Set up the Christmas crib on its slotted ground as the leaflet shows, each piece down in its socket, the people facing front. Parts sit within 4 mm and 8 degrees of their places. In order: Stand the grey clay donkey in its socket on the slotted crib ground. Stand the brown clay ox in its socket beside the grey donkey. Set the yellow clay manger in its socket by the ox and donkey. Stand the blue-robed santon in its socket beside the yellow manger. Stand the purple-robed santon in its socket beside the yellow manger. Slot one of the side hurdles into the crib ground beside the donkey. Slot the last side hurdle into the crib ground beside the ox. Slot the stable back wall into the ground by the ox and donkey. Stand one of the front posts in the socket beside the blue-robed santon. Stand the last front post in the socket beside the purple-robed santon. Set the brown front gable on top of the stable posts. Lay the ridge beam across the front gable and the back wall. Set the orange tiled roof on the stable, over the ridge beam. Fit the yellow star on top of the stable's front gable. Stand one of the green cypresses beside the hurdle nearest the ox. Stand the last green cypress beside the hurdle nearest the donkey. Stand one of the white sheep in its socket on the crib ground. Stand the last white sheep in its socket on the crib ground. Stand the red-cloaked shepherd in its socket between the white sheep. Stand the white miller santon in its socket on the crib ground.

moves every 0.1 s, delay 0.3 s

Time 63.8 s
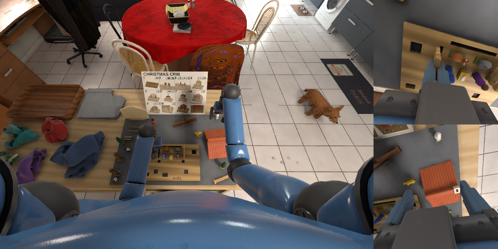C560 R547677364500599511600500499094e552644282 L457708327500600500600500503007e446652249 E500560

hold
hold
L500502499500499501500
L501505499
L501506500500499500500
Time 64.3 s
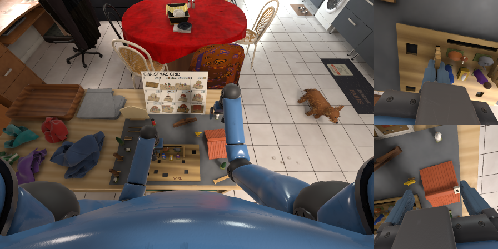C560 R547677364500599510600500499094e552644282 L458709327500600500600500498007e446652248 E500560

L500506500
L500505500
L500505500
L500505500
L500504500
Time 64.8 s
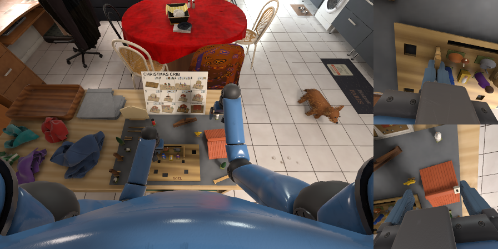C560 R547677364500599510600500499094e552644282 L458712327500600500600500499007e446652248 E500560

L500502500
hold
hold
L500502500500500500510
L500502500500500500505
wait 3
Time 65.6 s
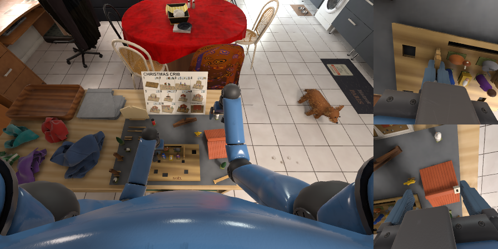C560 R547677364500599511600500499094e552644282 L458714327500600500600500499007e446652248 E500560

hold
hold
hold
L500493499
L500483499
L499476501500503500500
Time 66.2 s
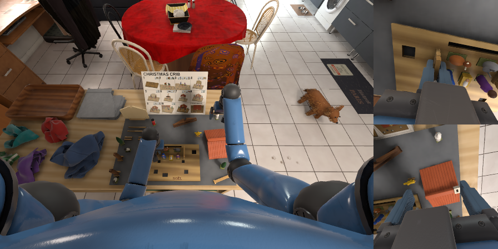C560 R547677364500599510600500499094e552644282 L458715327500600500600500499012e446652248 E500560

L498474504500507500500
L494474510501511500514
L488477518502516500500
L482480527502521500500
L477483536502524499500
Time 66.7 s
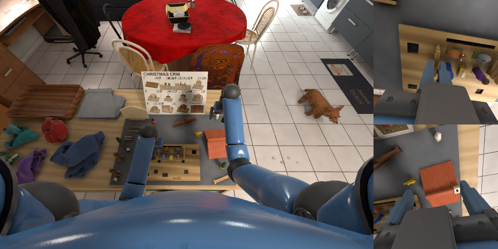C560 R547677364500599510600500499094e552644282 L458705328500600501600500494012e446652248 E500560

L473486541502527499500
L472488542503528499500
L472488542503527499500
L473488541502527499500
L473488541502528498500
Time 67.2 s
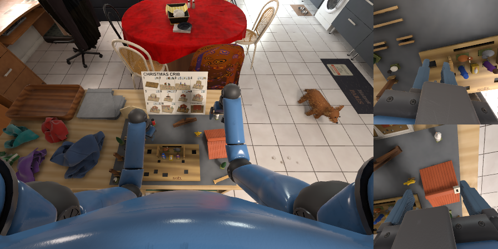C560 R547677364500599511600500499094e552644282 L447695344503600504589500454026e446650263 E500560

L473488542502528498500
L472488542502528498500
L472489541502528497500
L473489539502526497500
L475489537501525498500
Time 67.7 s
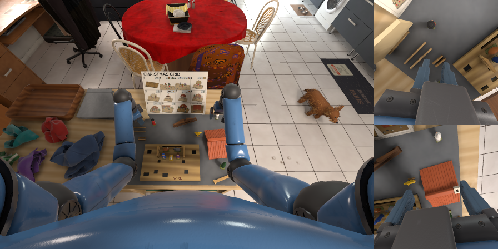C560 R547677364500599511600500499094e552644282 L432688368509599505553499415026e439642287 E500560

L479490531501522498500
L485492523501516499500
L491495514501510500500
L496498506
hold
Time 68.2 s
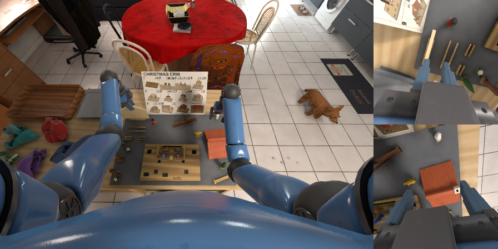C560 R547677364500599511600500499094e552644282 L418683388516599500507499400026e429622311 E500560

hold
hold
hold
L500502500500500505500
L501504500500500511500
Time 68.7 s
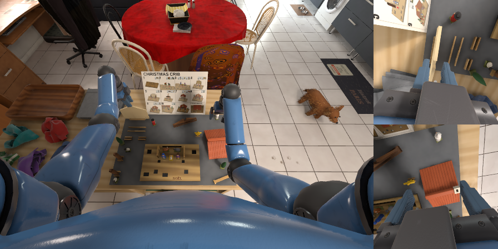C560 R547677364500599510600500499094e552644282 L416682392517599499498500400026e427616316 E500560

L501506500500500515500
L500507500501500517500
L498510500501500516500
L496513500500500513500
L496518500500500508500
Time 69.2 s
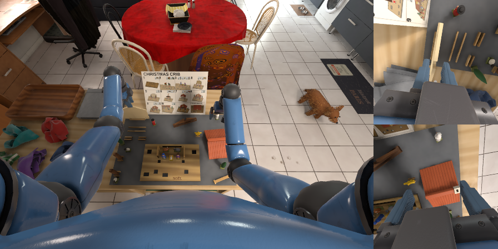C560 R547677364500599510600500499094e552644282 L416684392502600499498500400026e431619315 E500560

L496519500
L498512499
L499503499
hold
L500499500500500500474
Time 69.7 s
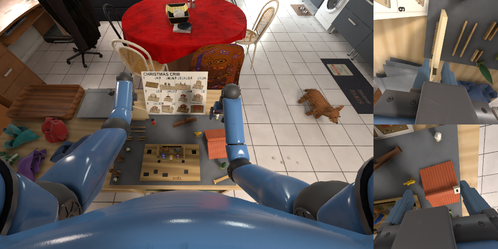C560 R547677364500599510600500499094e552644282 L414692393483599500498500400026e436620314 E500560

hold
L500500500
hold
hold
hold
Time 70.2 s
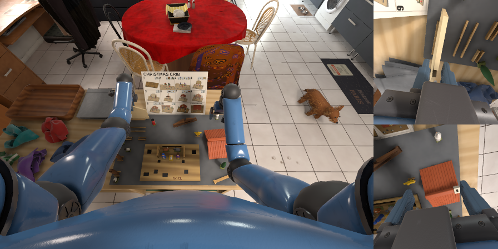C560 R547677364500599510600500499094e552644282 L414693393483599500498500400026e435620315 E500560

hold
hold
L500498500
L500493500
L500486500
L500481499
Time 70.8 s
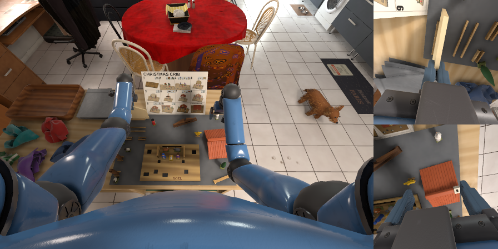C560 R547677364500599510600500499094e552644282 L414693392483599500498500400008e435620314 E500560

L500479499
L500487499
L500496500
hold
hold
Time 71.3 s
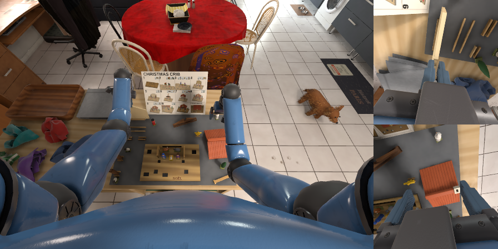C560 R547677364500599510600500499094e552644282 L414684393483599501498501400005e436622313 E500560

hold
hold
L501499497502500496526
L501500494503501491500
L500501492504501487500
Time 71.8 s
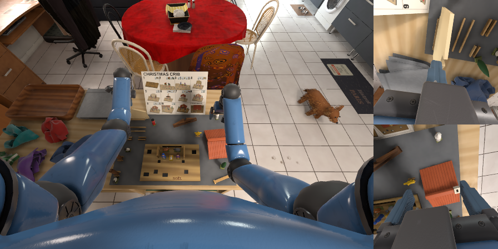C560 R547677364500599510600500499094e552644282 L414684392483599500498500400000e436621313 E500560

L500501492505500485500
L501502492505500486500
L501503494505501487500
L502504496504501490500
L501504498503500493500
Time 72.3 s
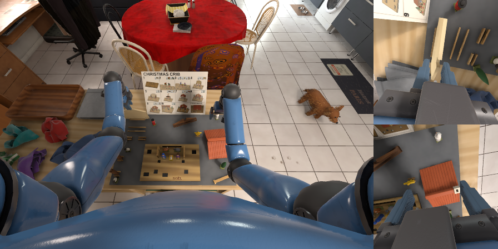C560 R547677364500599510600500499094e552644282 L414685389503600507498508400026e432626308 E500560

L501507500501500496500
L500509501
L500513502
L500516501
L500510501
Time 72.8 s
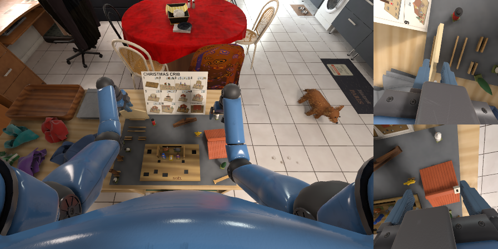C560 R547677364500599510600500499094e552644282 L415688388518598512499513401026e428629304 E500560

L500503500501500500500
hold
L500499499500500500474
L500499500
hold
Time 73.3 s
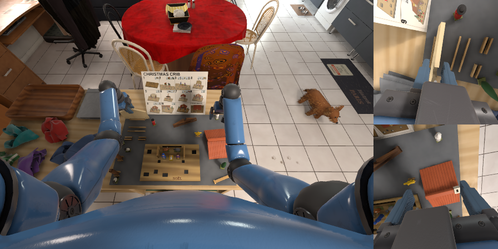C560 R547677364500599510600500499094e552644282 L415693388518598513499513401026e428628305 E500560

hold
hold
hold
L500498500
L500493500
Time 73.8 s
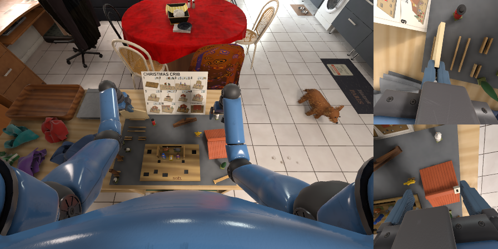C560 R547677364500599510600500499094e552644282 L415693388518598512499513401008e428628305 E500560

L500486500
L500481500
L500479499
L500486499
hold
hold
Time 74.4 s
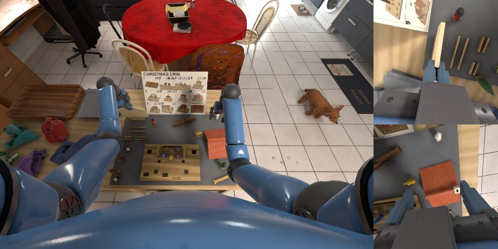C560 R547677364500599510600500499094e552644282 L415686389518598513499513401008e428628305 E500560

hold
L503493498501500500500
L507486494
L517481486
L526478480
L533477475500500501500
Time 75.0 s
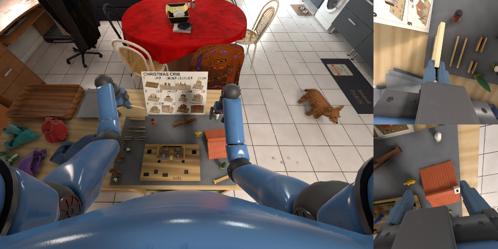C560 R547678364500599510600500499094e552644282 L415683388518598513499514401007e428629304 E500560

L537477472502500501500
L539479471505501501500
L539482472507501501500
L539487471507500500500
L541494470505500498500
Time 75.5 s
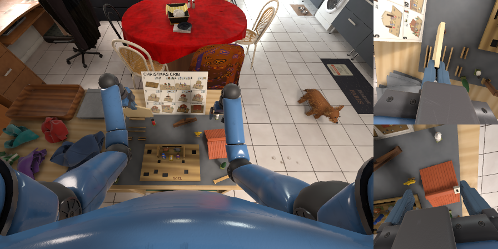C560 R547677364500599510600500499094e552644282 L429672377516598515499516401007e436638293 E500560

L542503469
L542511468498501498500
L540518469495501497500
L538522469493500498500
L537524469492500499500
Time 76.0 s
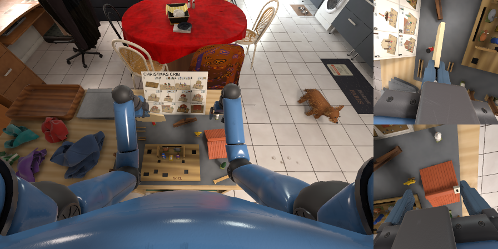C560 R547677364500599510600500499094e552644282 L451667361516595525499526403007e445647275 E500560

L536524470491500499500
L529522476491500499500
L521520482491500500500
L511515489492500500500
L504509495494501501500
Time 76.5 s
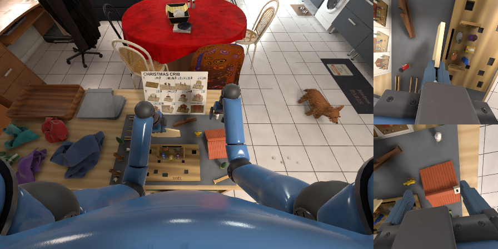C560 R547677364500599510600500499094e552644282 L472678343518597513499513401007e449650262 E500560

L501503498496501501500
L500500500499500500500
hold
hold
L500502499
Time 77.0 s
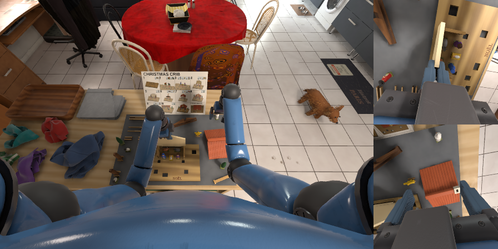C560 R547678364500599510600500499094e552644282 L478686337517599500498500400007e450650263 E500560

L500505499
L500506500
L500506500
L500505499
L500504500
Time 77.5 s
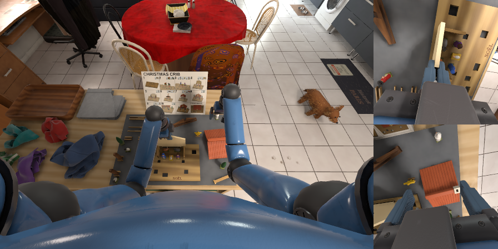C560 R547677364500599510600500499094e552644282 L478687337518598500498500400007e450650263 E500560

L500504500
L500505500
hold
hold
hold
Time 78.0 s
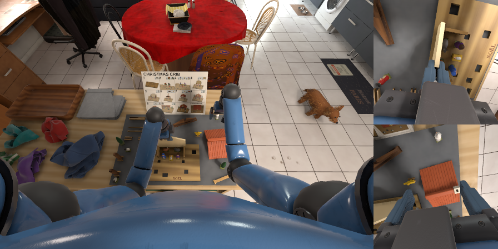C560 R547677364500599510600500499094e552644282 L478690338518598500498500400008e450650262 E500560

L500502500499500500510
L500502500499500500505
hold
hold
hold
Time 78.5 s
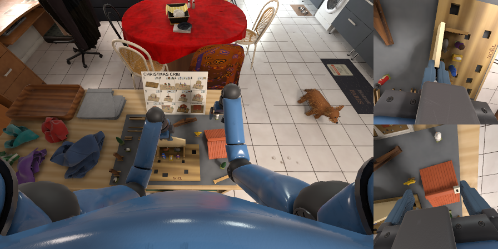C560 R547677364500599511600500499094e552644282 L478690338518598500498500400008e450650262 E500560

hold
hold
hold
L500494499
L500485499501500500500
L499478501503499500500
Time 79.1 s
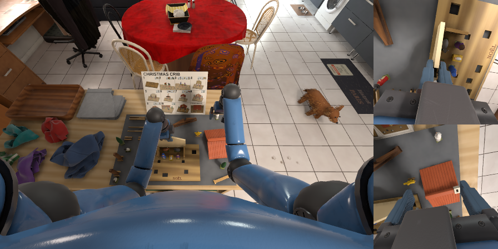C560 R547677364500599510600500499094e552644282 L478691338518598499498500400013e450650262 E500560

L498476501507498499500
L495481500508497498521
L492488499505495498500
L485493497502491499500
L475496495501486499500
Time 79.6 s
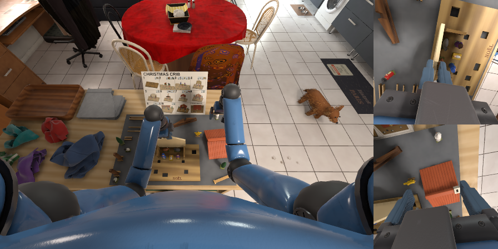C560 R547678364500599510600500499094e552644282 L478682338518598505500505400013e449651261 E500560

L465501492499480499500
L457506490497475499500
L453509488495473500500
L452511488494472500500
L452511488496472500500
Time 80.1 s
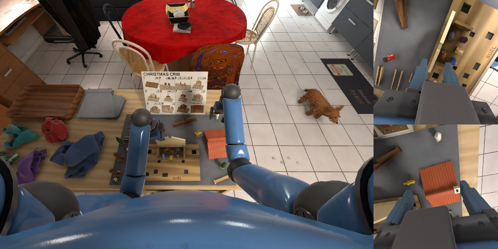C560 R547677364500599510600500499094e552644282 L466679336518597514523510403034e447652254 E500560

L452511488497472500500
L452511489498472500500
L452512489499472500500
L452512489500472500500
L452511489500472501500
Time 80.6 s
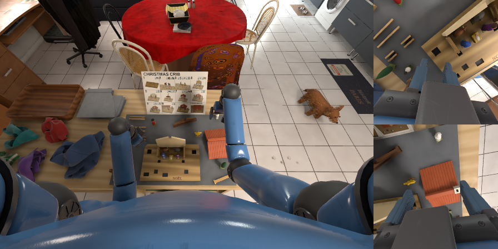C560 R547677364500599510600500499094e552644282 L440684329512598514569502428034e446652246 E500560

L453511489500473501500
L456511489500475501500
L463509491499479500500
L471506493499483500500
L481504496499489500500
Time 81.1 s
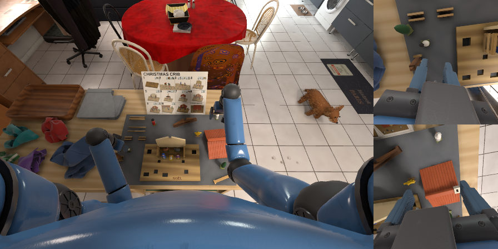C560 R547677364500599510600500499094e552644282 L413691324504598518596501473034e447652244 E500560

hold
hold
hold
hold
L500508500
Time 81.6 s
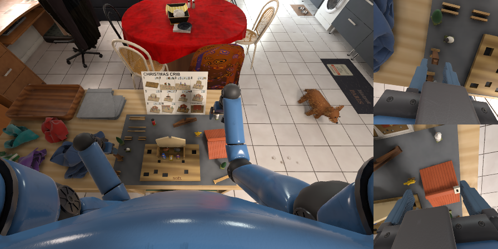C560 R547677364500599510600500499094e552644282 L400694320500598518600500499034e446652247 E500560

L500517501
L500523501
L500524500
L500520500
L500514500
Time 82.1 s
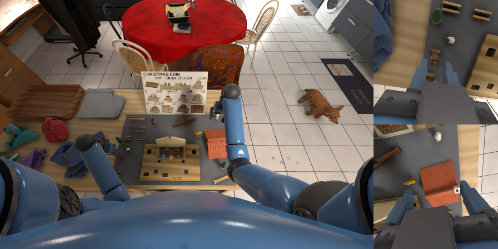C560 R547677364500599510600500499094e552644282 L400698321500598517600500499034e446652246 E500560

L500507500
hold
hold
L500499500500500500466
hold
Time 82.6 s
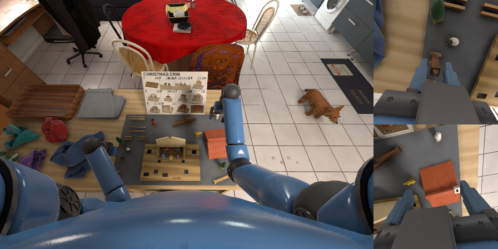C560 R547677364500599510600500499094e552644282 L400707321500598517600500499034e446652246 E500560

hold
hold
hold
hold
L500499500
L500493500
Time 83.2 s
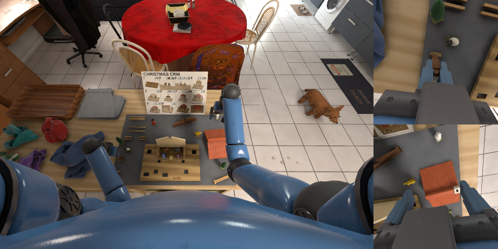C560 R547677364500599510600500499094e552644282 L400707321500598517600500499015e446652246 E500560

L500487500
L500482499
L500480500
L500487500
L500495500
hold
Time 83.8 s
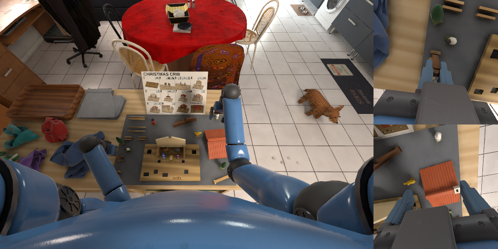C560 R547677364500599510600500499094e552644282 L400701321500598518600500499015e446652246 E500560

hold
L511497499
L525492498
L536488496
L544486495
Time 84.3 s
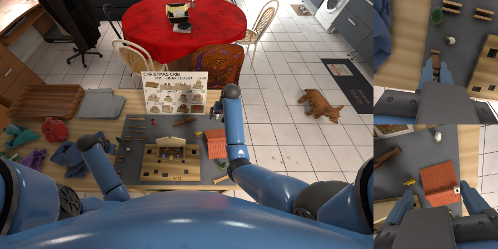C560 R547677364500599510600500499094e552644282 L401698321500598517600500499015e446652246 E500560

L548484495
L548484496
L548485496
L548485496
L547486496500501499500
